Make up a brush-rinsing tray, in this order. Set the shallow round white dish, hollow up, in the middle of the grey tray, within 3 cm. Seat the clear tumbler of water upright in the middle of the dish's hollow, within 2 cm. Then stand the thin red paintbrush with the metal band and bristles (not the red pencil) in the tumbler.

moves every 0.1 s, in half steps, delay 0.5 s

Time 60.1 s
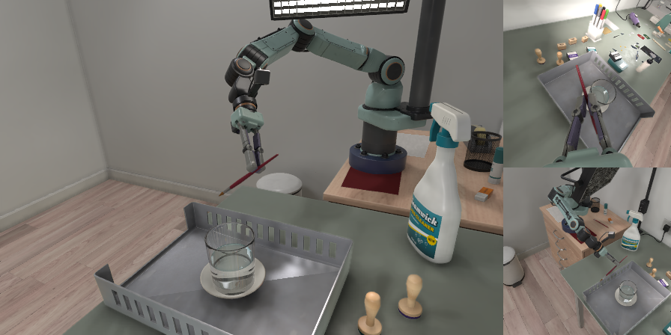C523 R499555380510562422420458456005e531511474

R490564484494504499500
R480572504
R476574513
R477566516
R483554514
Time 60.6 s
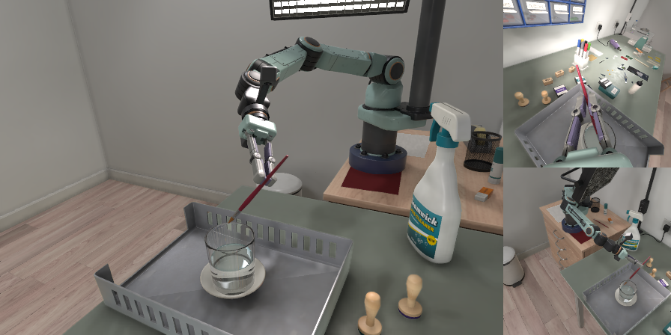C523 R502552357505544410413457474005e534521460

R487538509
R492526507
R496514505
R497506503
hold
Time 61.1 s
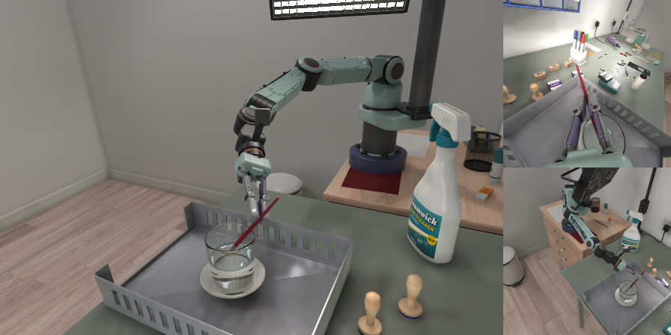C523 R498567356504541409413457477005e533533458

R500502500
hold
hold
hold
R500500500498500499520
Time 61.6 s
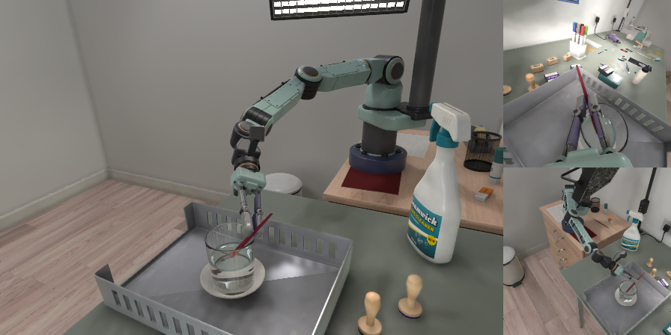C523 R497572358504541409413457477005e533537457

hold
hold
hold
hold
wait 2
R499496506
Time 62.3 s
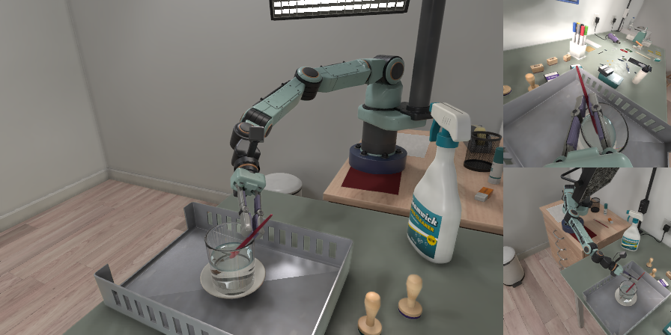C523 R497573358504541409413457477012e533537457

R500490515
R496482531
R497472545500500500535
R498462561
R498456570500500500540
R498456572502500501540
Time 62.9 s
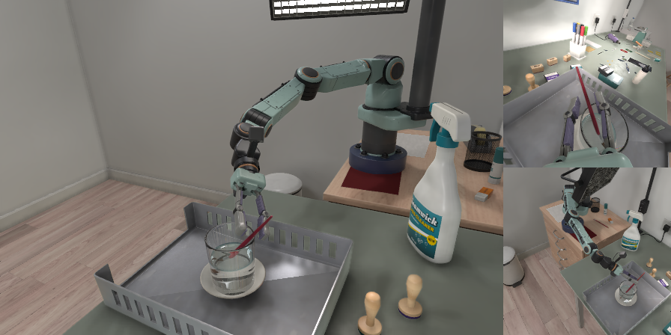C523 R497573358504541409413457477026e533537458

R497460563502498501538
R499470544
R501480527
hold
R500496504
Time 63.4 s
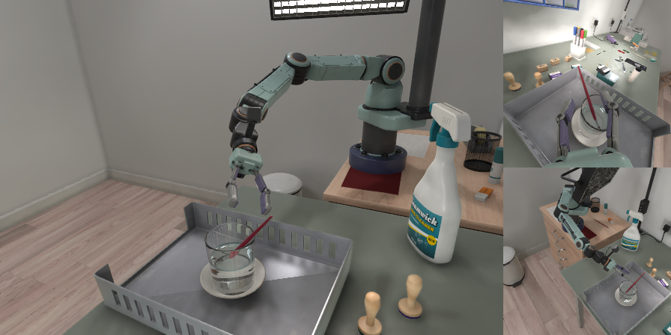C523 R496566369504540409413457477055e527528471

hold
hold
hold
hold
hold
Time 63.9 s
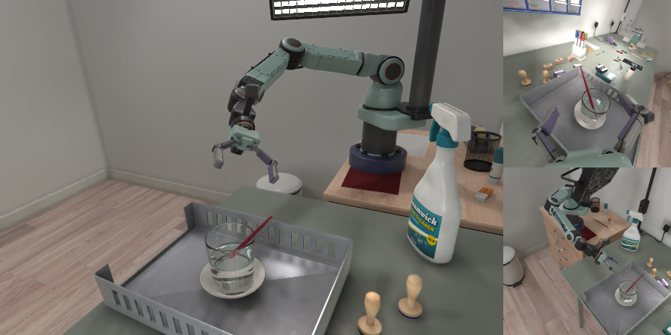C523 R496560378504541409413457476092e526521481

hold
hold
hold
hold
hold
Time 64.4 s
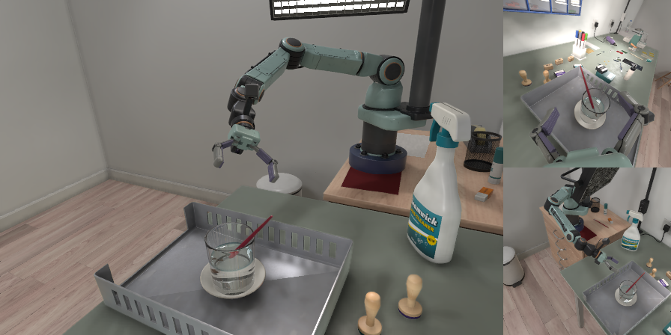C523 R496560378505541409413457476092e526521481

hold
hold
hold
hold
hold
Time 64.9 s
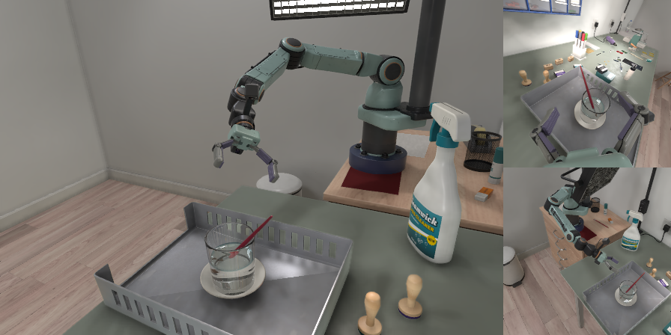C523 R496560378505541409413457476092e526521481

done
